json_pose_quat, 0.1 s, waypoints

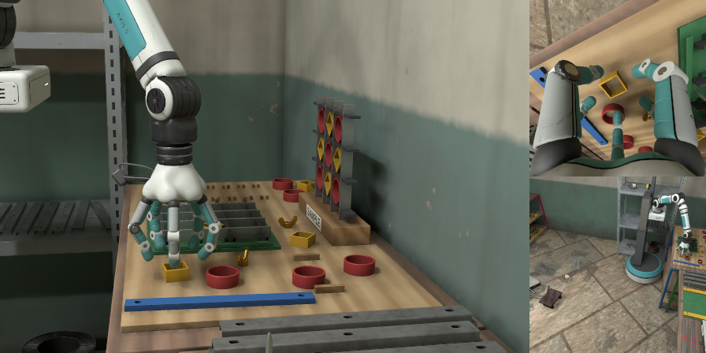R 441 -429 59, 0 0 -100, 97 23 0, 76, tips 0 -46 147, 44 -14 146, 27 37 146, -27 38 146, -44 -15 147. Base. Camera 400 -1490 414, 17 96 -21, 98 -17 1
{"arm": {"position": [0.441, -0.429, 0.059], "rotation": [0.000, 0.622, 0.783, 0.000], "gripper": 0.076, "thumb": [0.000, -0.046, 0.147], "index": [0.044, -0.014, 0.146], "middle": [0.027, 0.037, 0.146], "ring": [-0.027, 0.038, 0.146], "little": [-0.044, -0.015, 0.147]}, "base": [0.000, 0.000, 0.000]}

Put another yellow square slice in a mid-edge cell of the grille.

{"arm": {"position": [0.440, -0.434, 0.049], "rotation": [0.003, 0.639, 0.769, -0.003], "gripper": 0.070, "thumb": [0.000, -0.041, 0.147], "index": [0.039, -0.012, 0.146], "middle": [0.024, 0.033, 0.146], "ring": [-0.024, 0.034, 0.146], "little": [-0.039, -0.013, 0.147]}}
